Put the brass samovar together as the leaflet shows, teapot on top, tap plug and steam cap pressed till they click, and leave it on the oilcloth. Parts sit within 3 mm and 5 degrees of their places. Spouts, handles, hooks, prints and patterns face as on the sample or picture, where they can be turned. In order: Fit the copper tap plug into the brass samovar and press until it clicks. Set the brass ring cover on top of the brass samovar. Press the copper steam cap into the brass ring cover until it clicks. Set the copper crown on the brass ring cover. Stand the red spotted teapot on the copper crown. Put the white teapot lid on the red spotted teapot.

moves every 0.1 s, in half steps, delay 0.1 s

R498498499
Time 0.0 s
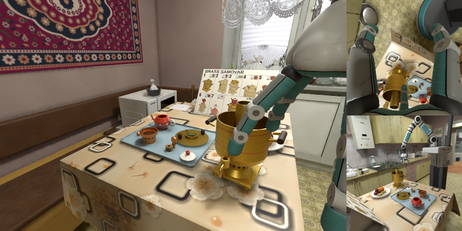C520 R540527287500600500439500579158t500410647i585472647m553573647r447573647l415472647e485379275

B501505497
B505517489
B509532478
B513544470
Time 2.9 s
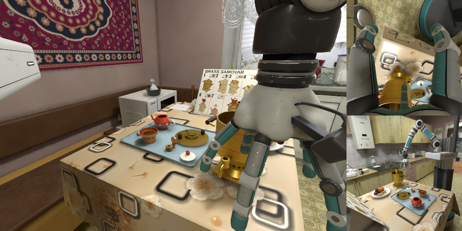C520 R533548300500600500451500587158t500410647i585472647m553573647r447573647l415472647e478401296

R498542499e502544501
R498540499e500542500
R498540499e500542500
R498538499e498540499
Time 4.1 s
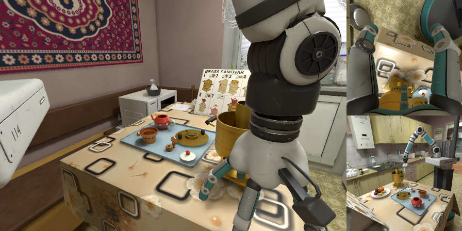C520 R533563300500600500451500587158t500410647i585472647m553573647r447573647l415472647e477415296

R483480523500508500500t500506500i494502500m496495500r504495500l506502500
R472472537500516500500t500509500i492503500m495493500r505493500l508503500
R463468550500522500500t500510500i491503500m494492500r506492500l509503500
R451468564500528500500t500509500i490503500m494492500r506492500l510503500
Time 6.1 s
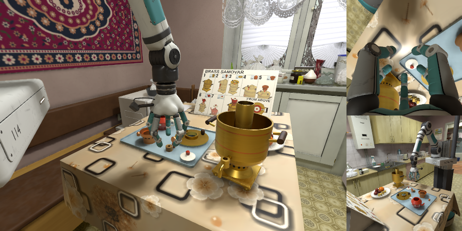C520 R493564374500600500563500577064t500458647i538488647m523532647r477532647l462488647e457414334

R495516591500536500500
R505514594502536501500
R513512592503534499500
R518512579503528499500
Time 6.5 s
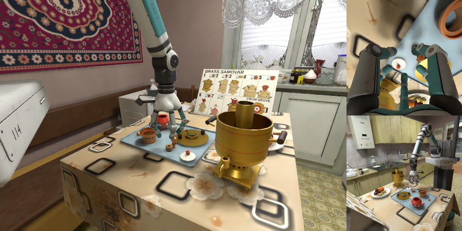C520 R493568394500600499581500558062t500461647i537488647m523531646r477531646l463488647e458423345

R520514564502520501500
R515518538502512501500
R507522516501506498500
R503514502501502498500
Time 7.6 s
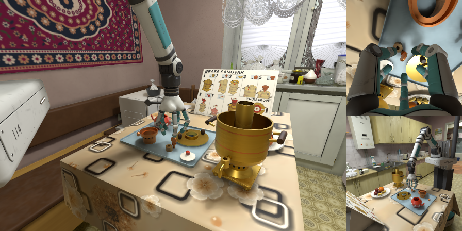C520 R497573404500600500587500549062t500461647i537488647m523531646r477531646l463488647e461430351

R499496497
hold
hold
R500500496500492500500t500505500i496501500m499498501r501498501l504501500
R504504493500480500500t500506500i494502500m497495501r503495501l506502500
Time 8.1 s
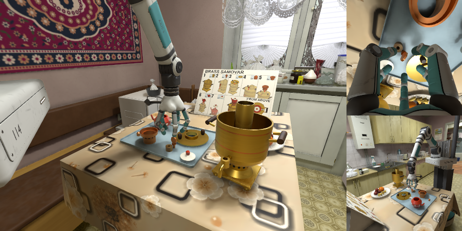C520 R497573403500600500586500551061t500462647i537488647m523531646r477531646l463488647e461430350

R507510492500472500500t500506499m495493500r505493500
R507514492502470501500t500506500i494502500m497495500r503495500l506502500
R506522494502472501500t500501499i498501499m499499499r501499499l502501499
R504530493500476500500t500507497i490503496m494493496r506493496l510503496
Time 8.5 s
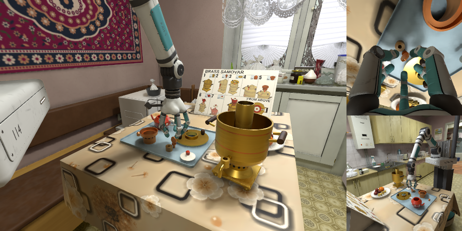C520 R498576402500600500574500568047t500469647i530490647m519525647r481525647l470490647e463432351

R503536495500486500500t500502500i498501500m499499500r501499500l502501500
R500538496t500502500i496501499m498497499r502497499l504501499
R499532497t500508497i488504495m493490495r507490495l512504495
R498522499t500499501i501500501m501501501r499501501l499500501
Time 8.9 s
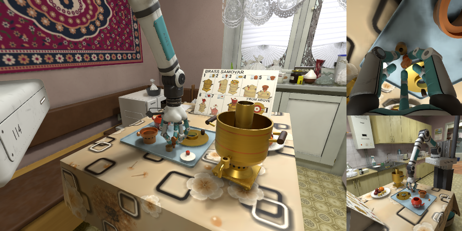C520 R498584402499600500569500572035t500474645i524492645m515520644r485520644l476492644e465438354

R498510499
hold
hold
hold
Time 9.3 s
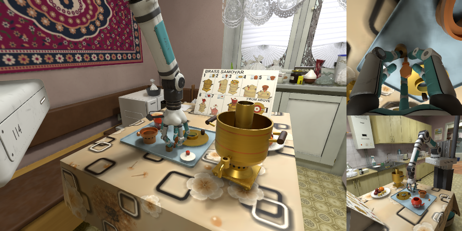C520 R498586402500600500569500572042t500471647i527492647m517523646r483524646l473491647e465439354

Rt500508500m496494501r504495501
Rt500511501m496495501r504495500
Rt500514498m493491497r504495501
Rt500517495m491489494r508490495
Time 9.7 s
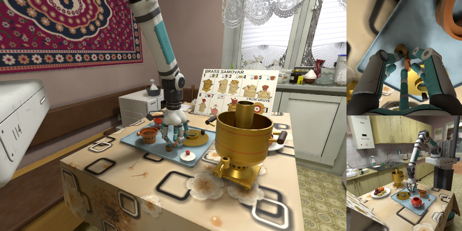C520 R498586402500600500569500572028t500482647i527491647m514519647r486519647l473491647e465439354

Rt500519492m491489493r508489494
Rt500518491m491489492r509489492
Rt500515492m491490492r510490492
Rm491490492r512493492
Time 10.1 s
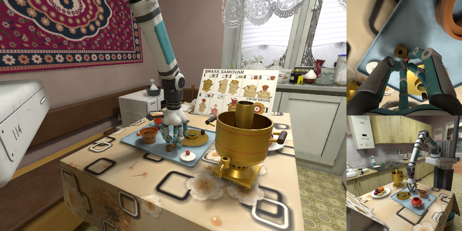C520 R498586402500600500569500572004t500501639i527491647m510512643r491508642l473491647e465439354

Rm490491492
Rr512494493
hold
hold
hold
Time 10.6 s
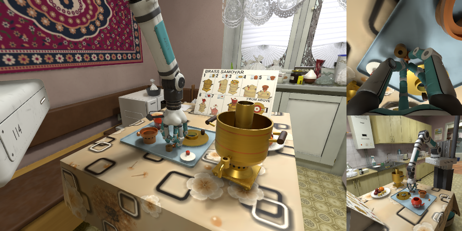C520 R498586402500600500569500572004t500502640i527491647m510512643r491508642l473491647e465439354

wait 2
Rm499501498
Rm502506500
Rm503507500
Rt500506495m503506499
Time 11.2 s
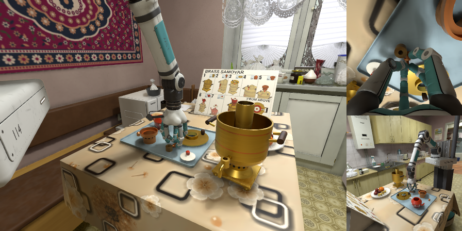C520 R498586402500600500569500572007t500503639i527491647m511516643r493510642l473491647e465439354

Rm502502500
Rm499498501
Rm497494500
Rm496494500
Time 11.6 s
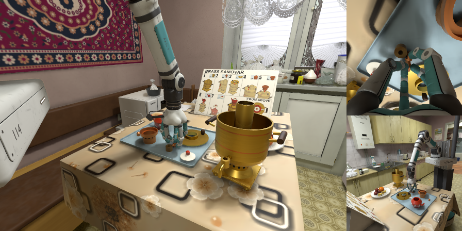C520 R498586402500600500569500572008t500503639i527491647m512517643r493510642l473491647e465439354

Rm496494500
Rm496495500
Rm496495500
Rm495495500
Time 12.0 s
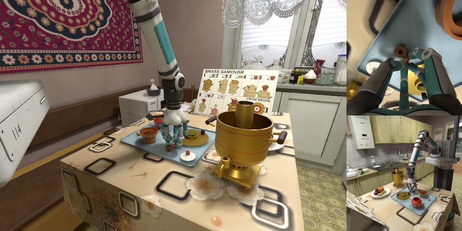C520 R498585402500600500569500572005t500503639i527491647m510513645r493510642l473491647e465439354

Rt500490504i489503500m500502502r497504505l511503500
R500494496t500478507i493502500m503506502r495508505l507502500
R500488496t500477506i498501500m506510501r493511504l502501500
R499478497t500479503i505498499m508511500r492512502l495498499
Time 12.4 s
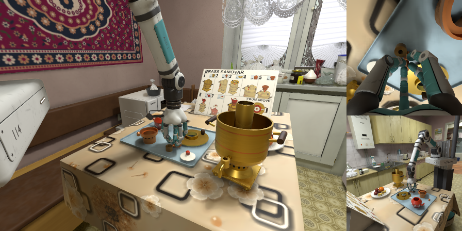C520 R498584402500600500569500572022t500484645i521493647m512517647r488516646l479493647e465438354

R499472497t500485501i509497500m507509500r493510501l491497500
R499472497t500490500i509497500m505507500r495508500l491497500
R499478497t500494500
Rt500496501r498502500
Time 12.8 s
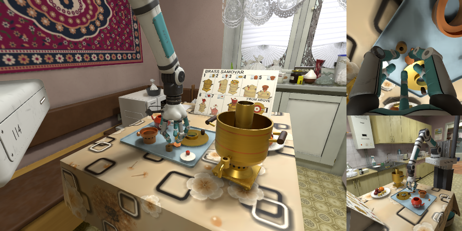C520 R498579402500600500569500572047t500469646i530490647m519526647r482526646l470490647e464435352

Rt500498501
hold
hold
hold
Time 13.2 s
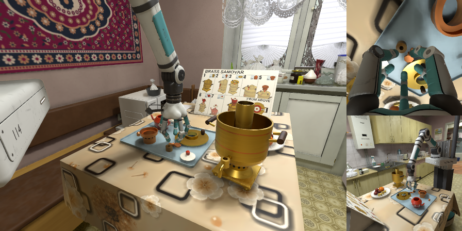C520 R498579402500600500569500572050t500467647i532490647m519527647r481526647l468490647e464434352

hold
hold
hold
hold
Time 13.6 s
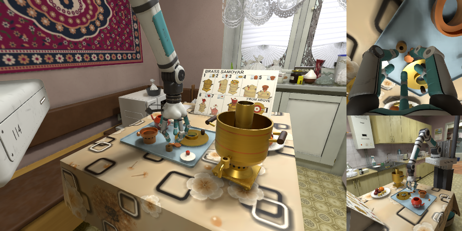C520 R498579402500600500569500572050t500467647i532490647m519527647r481526647l468490647e464434352

hold
R501498498501494498500t500501500i499500500m499499500r501499500l501500500
R502500501499486497500t500504500i496501500m497496500r503497500l504501500
R502502501499480497500t500505500i495502500m497495500r503496500l505502500
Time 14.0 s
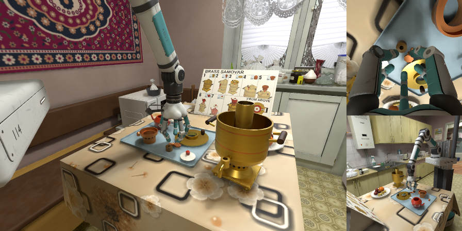C520 R499579402501600500566500575047t500468647i531490647m518526647r481526647l469490647e463435352

R503502502499476497500t500505500i495502500m497495500r503496500l505502500
R505502503500472496500t500505500i495502500m497495500r503496500l505502500
R503504504500468496500t500505500i495502500m497495500r503496500l505502500
R502504501500468496500t500505500i495502500m496495500r503496500l505502500
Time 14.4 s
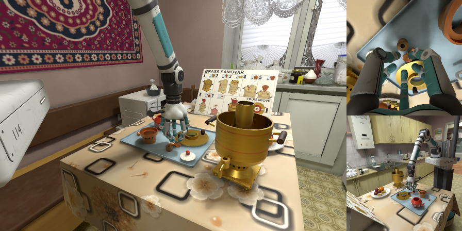C520 R500580403503600500549499587035t500475647i525492647m515520647r485521647l475492647e463436353

R502502501499470497500t500505500i495502500m496495500r503495500l505502500
R502502501497472496500t500505500i494501500m496495500r503495500l506501500
R503504502498472495500t500505500i494501500m496495500r503495500l506501500
R502504501500474496500t500505500i494502500m496495500r504495500l506502500
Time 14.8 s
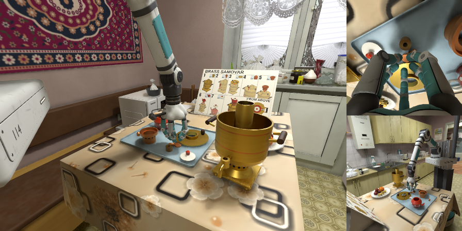C520 R500582404506600500529499596022t500481647i518494647m511514647r488516647l482494647e463436354

R500502500499478497500t500505500i494502500m496495500r504495500l506502500
R500500500498480499500t500505500i494502499m496495499r504495499l506502499
R502500501497478496500t500505500i494502499r504495499l506502499
R503502499497474496500t500503498i494502497m496495497r503495497l506502497
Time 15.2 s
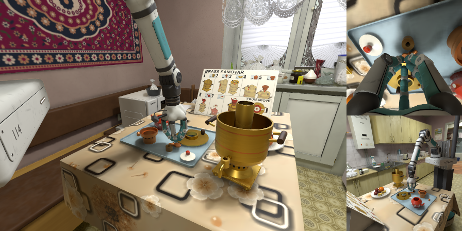C520 R501582405508600500513499599009t500487647i512496647m507509647r492510647l488496647e463437355

R502502501497472496500t500509495i486505492m491488492r509488492l514505492
R503502502497470496500t500502499i498501499m499498499r501498499l502501499
R505502503497470496500t500503499i496502498m498497498r503497498l504501498
R503502502497474496500
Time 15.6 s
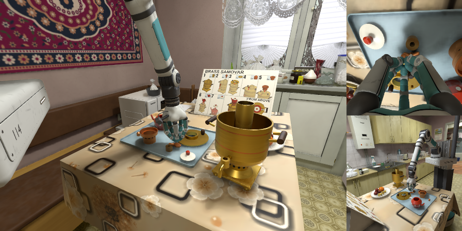C520 R502583405511599499491502600006t500488646i511496646m506508647r493509646l490496646e462438356

R502502501497478496500m497496497
R502502501497482496500
R502502501499484497500
R500506500499486497500i496502498m498496498l504502498
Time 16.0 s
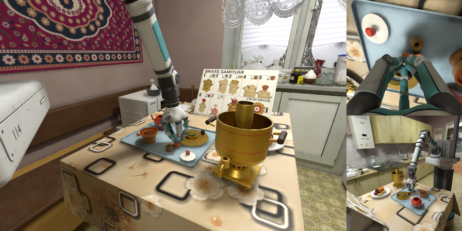C520 R502584406513599500476504597006t500489646i511496646m506508646r493509646l490496646e462439356

R501508498498490499500r502496498
hold
R499500497500498500500
R499498497
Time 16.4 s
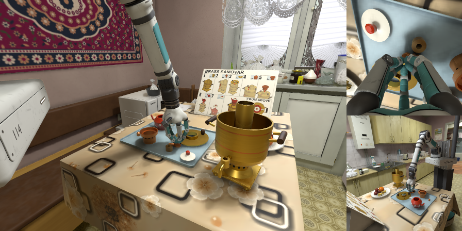C520 R503586406514599499472505596006t500489646i511496647m506508647r493509647l490497646e462440357

hold
hold
R498504499
R498512499i497502498
R498514499l503501498
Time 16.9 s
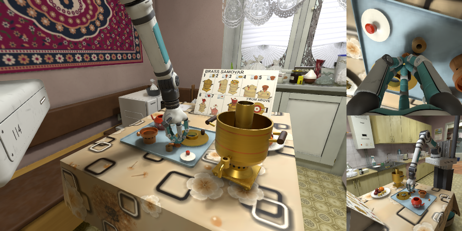C520 R502586406514599499471505596006t500489646i511496647m506508647r493509647l490497646e463441358

R499510497m497496498
Rr503496498
R501502494i497502498
R507502488
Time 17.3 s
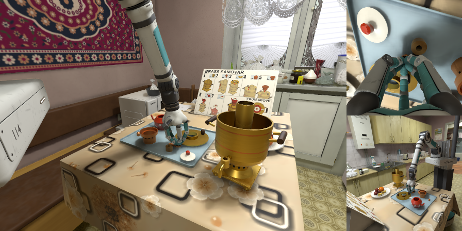C520 R502588407514599499471505596006t500489646i510496646m505508647r493509647l489496646e463442358

R513502480
R517502477i497502498
R518500476m497496497
R517498477
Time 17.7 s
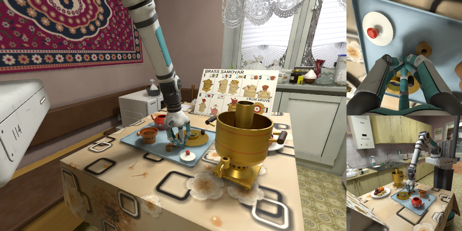C520 R505589403514599499471505596006t500489646i511496646m506508647r493509647l489496646e465442356

R516496479i497502498
R511498483
R507498488
R503492495r502497498
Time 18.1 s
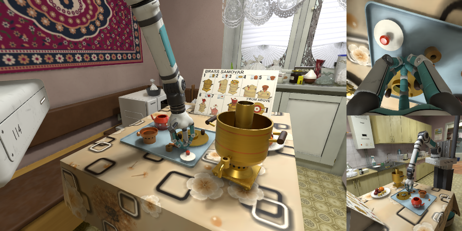C520 R508589400514599499471505596006t500489646i511496646m506508647r493509647l489496646e467441355

R501484498r502497498
R499488497i498502498r502497498
Rr502496498
hold
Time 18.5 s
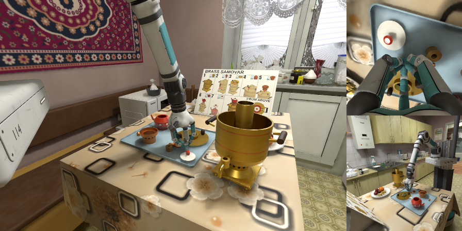C520 R509587399514599499471505596006t500489646i511496646m505508646r493509647l489496646e467440354

Rr502497497
R498496499
R491494509
R481494517501500498500
R475498525501502494500
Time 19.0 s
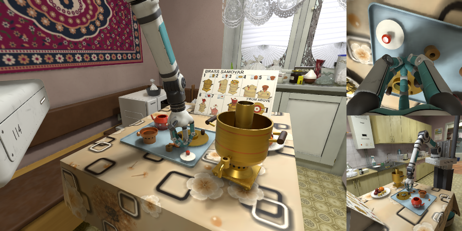C520 R507586401514599500471505596006t500489646i511496646m505507646r492509646l489497646e465440355

R471500527501502489500r503496498
R477502521
R487504511
R495508504500500500500
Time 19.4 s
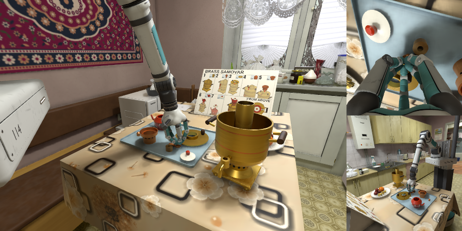C520 R502587406519598500473506596006t500489646i511496646m505508646r493509646l489496646e461440358

R498510499
R499508497
Rl503502498
Rm498497498
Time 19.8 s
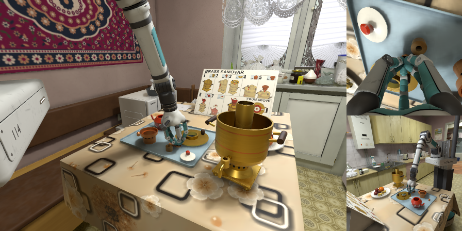C520 R502588407519598500472506596005t500489646i510496645m504507646r492509646l489496646e461442359

Rr503497498
hold
R501504494r502496498
R503504490i499501499m499496498l503501498
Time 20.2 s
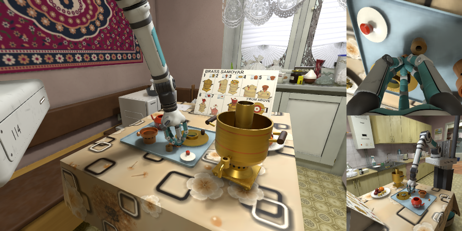C520 R502588407519598500472505596005t500489646i510497645m504508646r492509646l489497646e462442359

R506504485
R508504482
R508504482l503502498
Rm499497499
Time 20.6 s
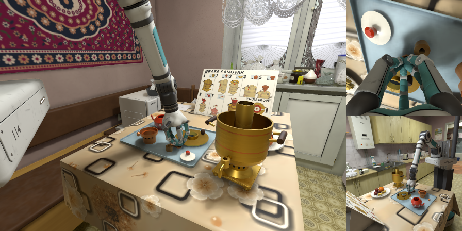C520 R504588404519598500473505596005t500489646i511497645m504507645r492509646l489496646e463441358

Rl502502498
R500502496
Ri499502500
hold
Rm498497498
Ri500501499
hold
hold
Rr503497498
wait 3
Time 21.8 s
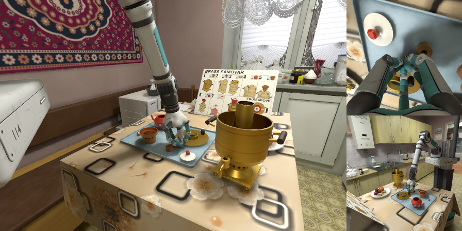C520 R504588404519598500473505596005t500489646i512496644m504506645r492509646l488496646e463441358

hold
hold
Rm498497499
hold
hold
Ri500502500
Rl502502499
hold
hold
Rl502502498
hold
hold
Rr502497498
Ri501502500
hold
hold
hold
Rl502502499
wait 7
Rl501502499
Rr503496498
hold
Rm498498498
Rl502502498
hold
Ri501501500
R501502494l501502499
R506502490
R509502484i501501500m498498499
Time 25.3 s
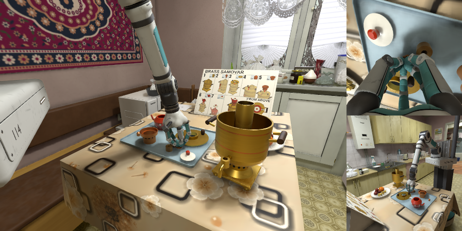C520 R504589404519598500473506596004t500490646i512497644m504507645r491509647l487496645e463441357

R512500482
R515500481
R515498481t500504498i497502498m496495496r505494495l504502497
R510498485t500511493i487505491m490487489r511486488l514505490
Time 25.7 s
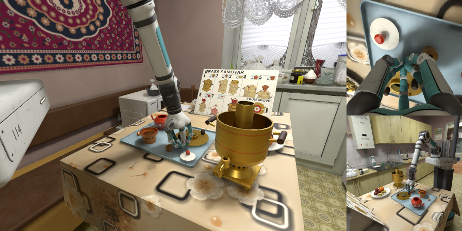C520 R507589400519598500473506596004t500490646i514497644m504506646r491509647l487497645e465441356

R508498490t500513492i484506488m488484486r513483485l517507487
R504494493t500506497i493503496m494492494r507491493l507504495
R500486496t500499501i502501502m500499500r501498499l498501501
R499482497i503501502m501500500
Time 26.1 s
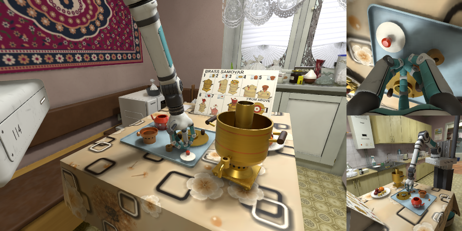C520 R509588399519598500472506596000t500492645i512497643m503505644r492507645l489497644e466440355

hold
Rr502497498
Rt500503498i496502497m497496497r504494496l504503497
Rt500511493i486505490m491487489r510485488l514506490
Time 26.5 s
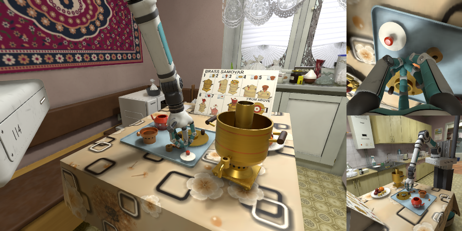C520 R509587399519598500473506596000t500492644i513497643m503505644r492508645l488497644e465439354

Rt500517488i477508482m485480481r515478480l522509482
Rt500511494i486505490m491487489r511485488l514506490
Rt500503498i496502497m497494496r505492495l504504497
Rt500498501i503500502m502500501r500499500l497501502
Rt500498500r500498499l497501501
Rt500499500
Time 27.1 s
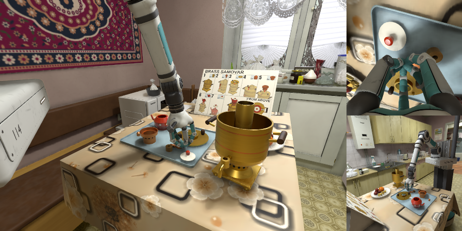C520 R509587399519598500473506596003t500490645i515497645m504505645r491508646l486496644e465439354

Rt500501499i498502499m500498499r502496497l500502499
Rt500510494i486506490m492488490r510485488l513507490
Rt500519487i475509479m486478478r517476477l524510479
Rt500520486i474509477m485477476r518475475l525511478
Rt500512491i483507486m490484485r512482484l516508487
Rt500506496i491504495m496490493r506489492l508506495
Rt500499500i499501500m502497499r500496498l500503500
Rt500496501i503500502m504501501r498499500l496502502
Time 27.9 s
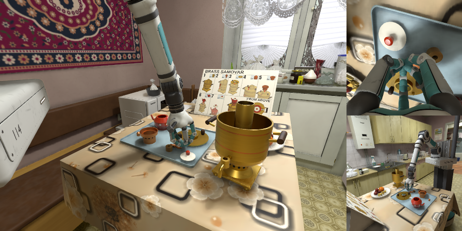C520 R509587399519598500473506596000t500492644i512497643m503504643r492507644l488496642e465439354

Rl497502502
Rm503500501
Rt500508495i488505492m495490493r507488491l511506493
Rt500518489i476509481m488480482r514478480l523510481
Rt500522484i471510473m484475474r518473472l528511473
